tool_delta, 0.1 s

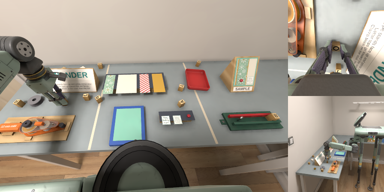R -380 422 311, 0 100 0, -19 0 98, 23. Base. Head -3 52. Camera 461, 0 79 62, 100 0 0

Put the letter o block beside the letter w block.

R497500472500500500496 E499499
